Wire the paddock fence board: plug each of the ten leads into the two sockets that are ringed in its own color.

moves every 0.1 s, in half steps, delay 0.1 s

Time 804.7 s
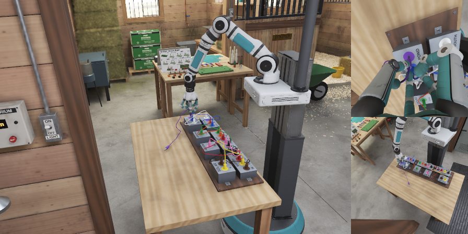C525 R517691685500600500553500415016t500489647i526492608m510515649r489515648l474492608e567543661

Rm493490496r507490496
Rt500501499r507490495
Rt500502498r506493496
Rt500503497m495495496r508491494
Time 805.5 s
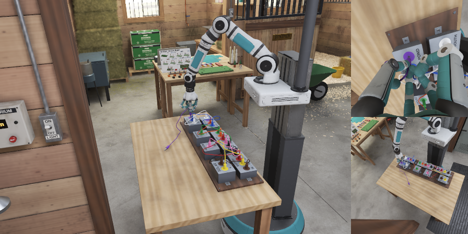C525 R517691685500600501553500415001t500488647i526492608m505504645r495505646l474492608e567543661

R502514499t500513494m496499498
R502520499
R504524500
R504524500
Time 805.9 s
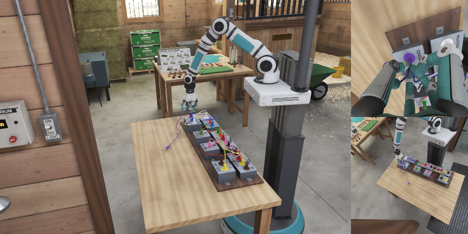C525 R517693685500600501553501415001t500489647i526492608m506505645r496506646l474492608e566544662

R504528498t500501499m496499499r502495497
R504530498m495499498r502492495
R504526500t500502498m492498497r503489493
Rt500504497m488498495r504488492
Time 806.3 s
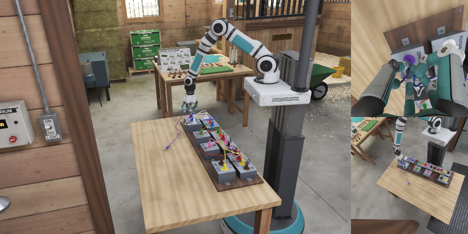C525 R517696685500600501553501415002t500488647i526492608m506504645r496506645l474492608e565547662

R502512499t500505497m486498494r506486491
R500500500t500508497m483498493r506486492
R501494502
R501492502t500503500m498499499r503499499
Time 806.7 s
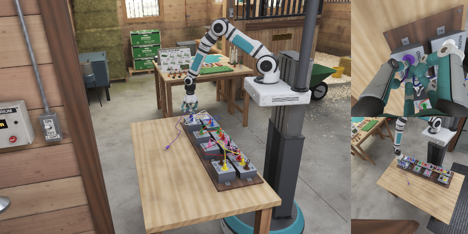C525 R517696685500600500553500415001t500488647i526492608m502505645r493504646l474492608e565546662

Rt500505499
Rt500507497r506500498
R502496499t500509496
Rt500509494r504498498
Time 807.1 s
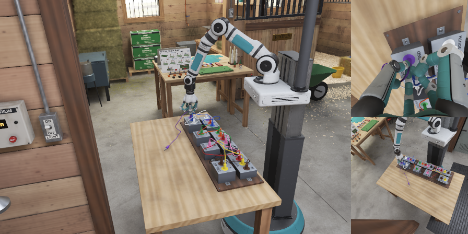C525 R517695685500600501553500415002t500489648i526492608m504507646r494505646l474492608e565546662

Rt500496497m505507501r496508501
Rt500489499r497509501
Rt500488498m505507501r497509501
Rt500488498m505507500r496508500
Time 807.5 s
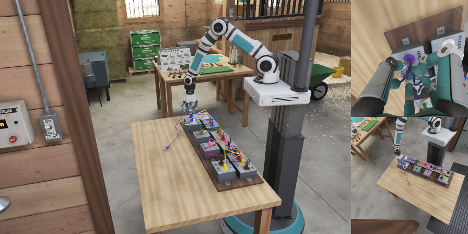C525 R517695685500600501553500415017t500481646i526492608m508512646r491513647l474492608e565545662

Rt500485500m506507500r494507500
Rt500490502m506507500r494507500
Rt500495502m507508500r494507500
Rt500500501m506507500r495506500
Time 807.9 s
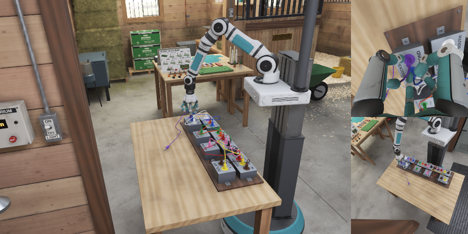C525 R517695685500600500553500415038t500468646i526492608m514520646r486520647l474492608e565546662

hold
hold
R504454498502502506500
R504412498505502511500
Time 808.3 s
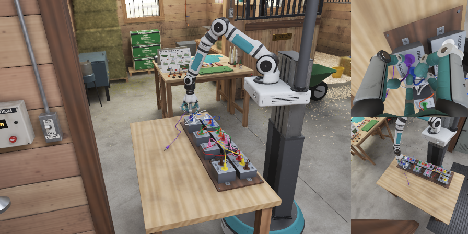C525 R517694685500600501553501415045t500469646i526492608m518525646r482524647l474492608e565546662

R504404498511510515500
R502420495516520517500
R491428480516522521500
R482432464514518527500
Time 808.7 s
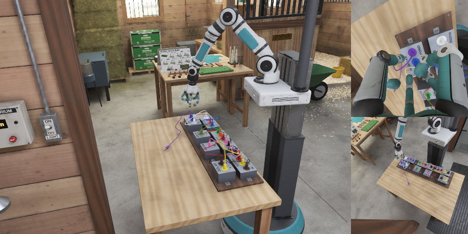C525 R517675685488599511543515411045t500469646i526492608m518525646r482524647l474492608e577531655

R473448448507514527500
R469466439502512525500
R467480438497512523500
R468490442492510521500
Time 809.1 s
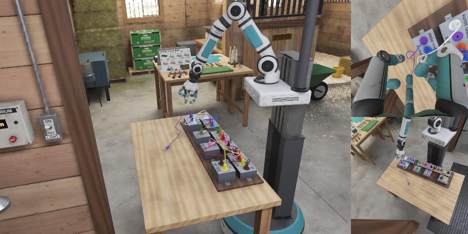C525 R509664671469593517528526408045t500469646i526492608m518525646r482524647l474492608e585523644

R471496447491508519500
R473500453489508516500
R481502462488506512500
R485504470489506509500
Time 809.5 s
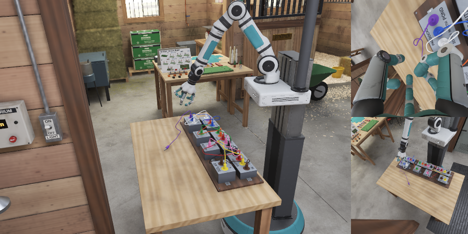C525 R502664662460591513520523405045t500469646i526492608m518525646r482524647l474492608e584523642

R486506473491504508500
R485508471491504508500
R485506471488504507500
R481508467483506507500
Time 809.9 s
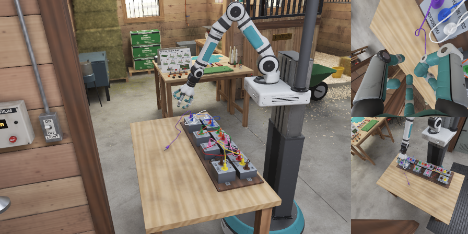C525 R499665655455589508516517403045t500469646i526492608m518525646r482524647l474492608e582524640

R477514458479506507500
R476518454475506507500
R471524449471510504500
R468530446468512503500
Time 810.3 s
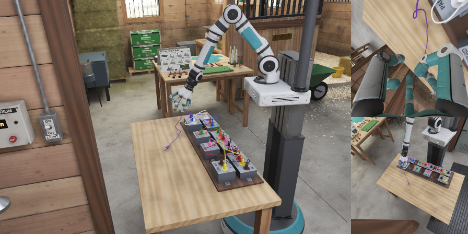C525 R493669645450587497510502400045t500469646i526492608m518525646r482524647l474492608e578527639

R468536446465512500500
R470538450463510496500
R471540454465510494500
R473544457466512491500
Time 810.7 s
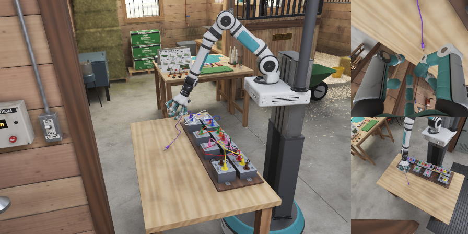C525 R485677633451584479501477403045t500469646i526492608m518525646r482524647l474492608e568535639

R477548462467512488500
R479550466469510485500
R481552471471510482500
R485556476472512480500
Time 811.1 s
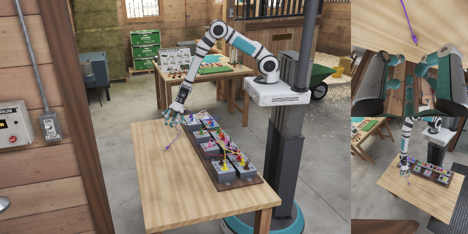C525 R480688624457582463490455411045t500469646i526492608m518525646r482524647l474492608e558546640

R488560481473512477500
R489560485474512476500
R494560492479512476500
R498556496483510477500
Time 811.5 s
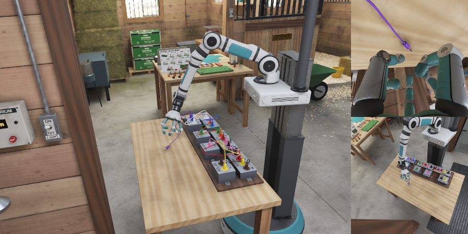C525 R477702619468581450473442423045t500469646i526492608m518525646r482524647l474492608e550562643

R500534500489506485500
hold
hold
R502496499500500500500
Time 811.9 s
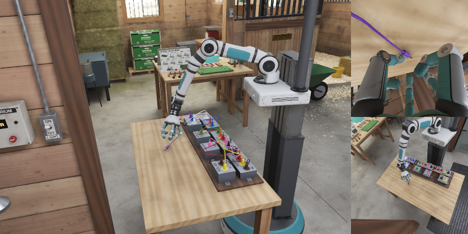C525 R477708619473580446465440428045t500469646i526492608m518525646r482524647l474492608e547571644

hold
hold
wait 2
R501498502
R502498504
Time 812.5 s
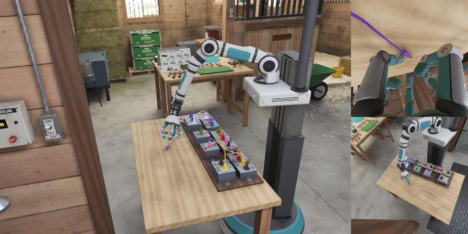C525 R477708619474580446464440428045t500469646i526492608m518525646r482524647l474492608e547571644

hold
hold
hold
Rt500512503m502503500r497504500
Rt500518498
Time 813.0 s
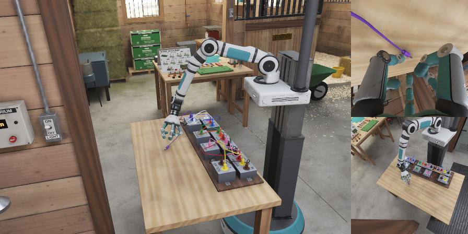C525 R477708619474580446464440428045t500471647i526492608m519525646r482525647l474492608e547571644

Rt500527488r498503500
Rt500533475
Rt500529476
Rt500522480
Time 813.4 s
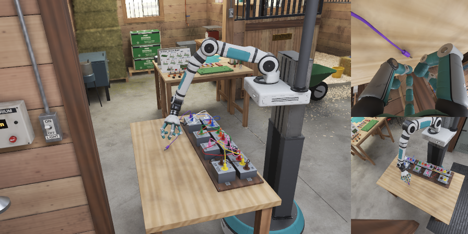C525 R477708619474580446464440428035t500508627i526492608m520528646r480528647l474492608e547571644

Rt500517481
Rt500514480
Rt500509483
hold
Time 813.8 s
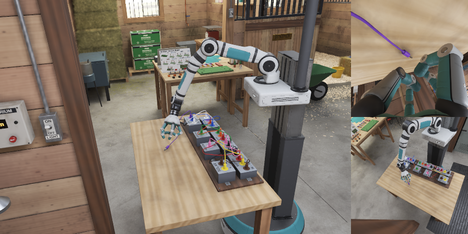C525 R477708619474580446464440428048t500527604i526492608m520528646r480528647l474492608e547571644

hold
R501530502
R500562500
R502564499
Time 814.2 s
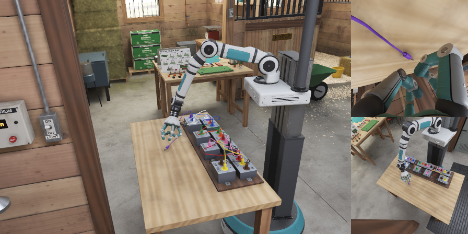C525 R477713619474580446464440428049t500528600i526492608m520528646r480528647l474492608e546573645

R503548501
R503532503
R503520501
hold
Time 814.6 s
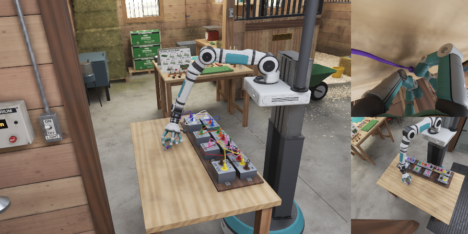C525 R477723619474580446465440428049t500528600i526492608m520528646r480528647l474492608e544584645

hold
R501498502
hold
Rm497496501r503496501
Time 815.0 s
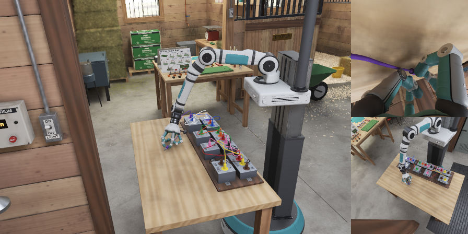C525 R477724619474580446464440428049t500528600i526492608m520528646r480528647l474492608e543585645

hold
Rm497496501r503496501
Rm497495501r503496501
Rm497495501r503495501
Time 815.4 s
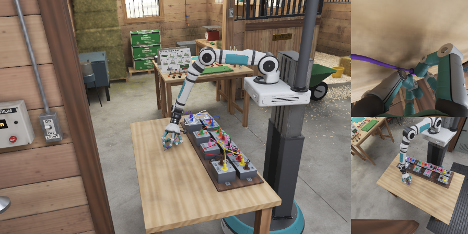C525 R477724619474580446464440428043t500528600i526492608m518524647r482524648l474492608e543585645

Rm497495501r503495501
Rm496495500r504494499
Rt500500499m495494499r505493498
Rm495494498r505494498
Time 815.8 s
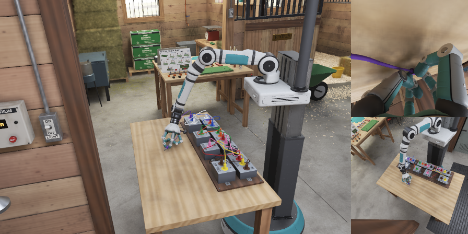C525 R477724619474580446464440428034t500528600i526492608m514519649r486519649l474492608e543585645

Rm494493498r506493497
Rt500500501m493494497r508494497
Rm491494496r509494496
Rm489493495r511495496
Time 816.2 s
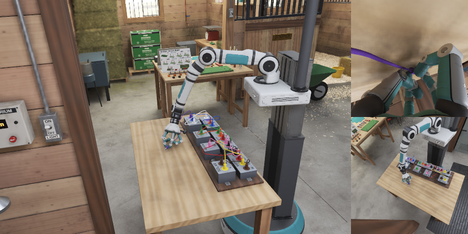C525 R477723619473580446465440428029t500528600i526492608m513515648r487515648l474492608e544585645

Rm487494494r513495495
Rm486495494r514495494
hold
hold
R503496501
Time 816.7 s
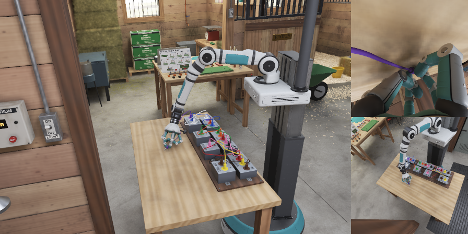C525 R477723619473580446465440428028t500528600i526492608m513515648r488514648l474492608e544585645

R503490501
R503478501
R504464500501502502500
R504438500505514502500
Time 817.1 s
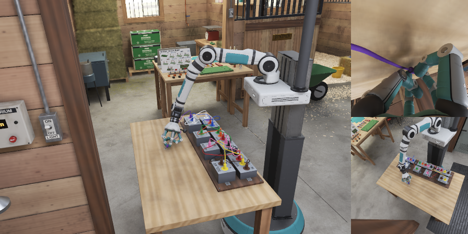C525 R477720619473580446464440428027t500528600i526492608m513513648r488513647l474492608e544583645

R504416498510526502500
R504402498511532504500
R506406498511530504500
R504440498507518501500
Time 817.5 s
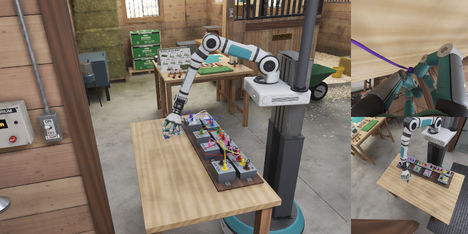C525 R477702619462582458452444433027t500528600i526492608m513513648r488513647l474492608e549564641

R502480499
hold
hold
hold
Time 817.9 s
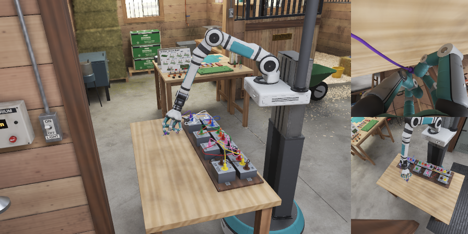C525 R477698619460583462449445434027t500528600i526492608m513513648r488513647l474492608e552556638

R503464501
R501432502
R503422501
R503424501
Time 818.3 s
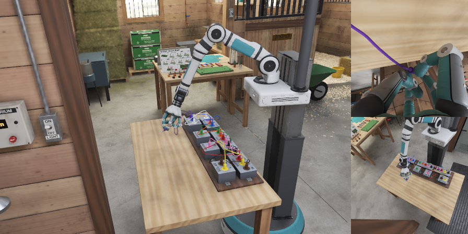C525 R477688619459583462449445434027t500528600i526492608m513513648r488513647l474492608e555551638

R503424501
R501430502
R503456501
hold
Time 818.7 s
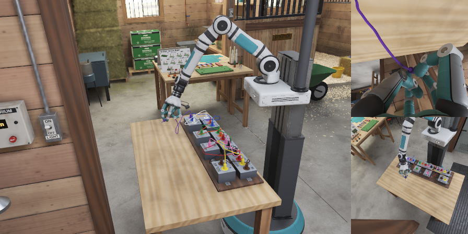C525 R477673619459583462449445434027t500528600i526492608m513513648r488513647l474492608e563540637

hold
hold
hold
hold
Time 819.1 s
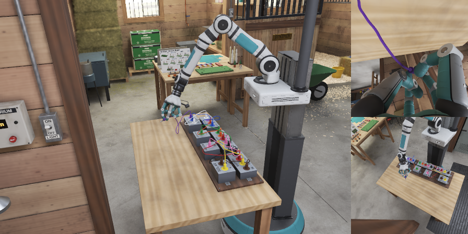C525 R477673619460583462449445434027t500528600i526492608m513513648r488513647l474492608e564539637

hold
R501498502
hold
hold
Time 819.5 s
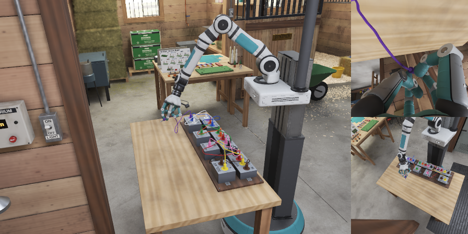C525 R477673619460583462449445434027t500528600i526492608m513513648r488513647l474492608e564539637

B496500500
B484498500
B468495500
B456493499
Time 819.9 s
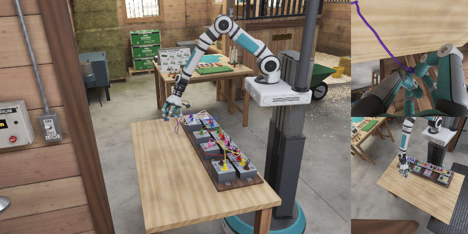C525 R480674619460583462449445434027t500528600i526492608m513513648r488513647l474492608e566539638

B453493499
B458494499
B471496500
B488498500
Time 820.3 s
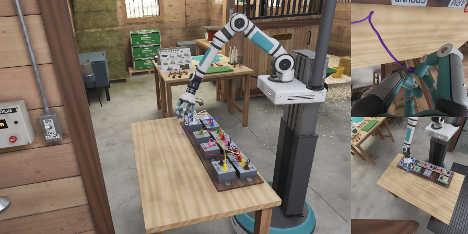C525 R501672624459583462449445434027t500528600i526492608m513513648r488513647l474491608e586539641

hold
hold
hold
hold
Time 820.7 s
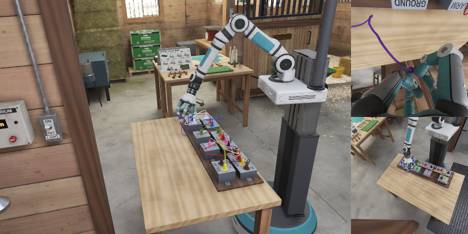C525 R500673623460583462449445434027t500528600i526492608m513513648r488513647l474492608e588540642

hold
hold
hold
hold
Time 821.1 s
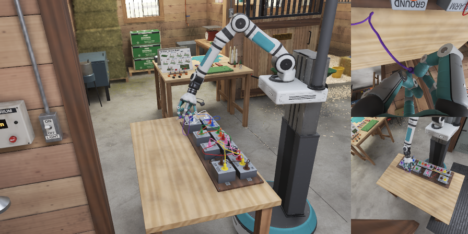C525 R501673624459583462449445434027t500528600i526492608m513513648r488513647l474492608e588539642

hold
hold
hold
hold
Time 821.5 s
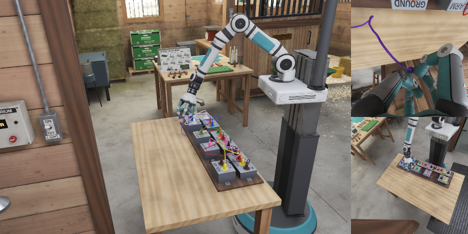C525 R501673624460583462449445434027t500528600i526492608m513513648r488513647l474492608e588539642

hold
hold
hold
hold
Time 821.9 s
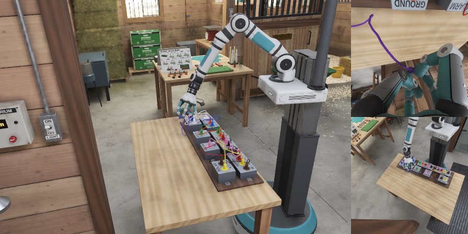C525 R501673624460583462449445434027t500528600i526492608m513513648r488513647l474492608e588539642

R511478510503516503500
R520460520507530506500
R530460528509536505500
R534472533509538500500
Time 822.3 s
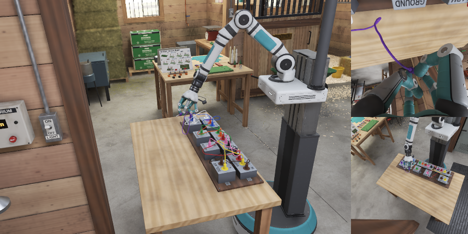C525 R504667628451583474439446442027t500528600i526492608m513513648r488513647l474492608e595532640

R534478538508536499500
R535482540510536498500
R535486541511536495500
R535488540509536492500
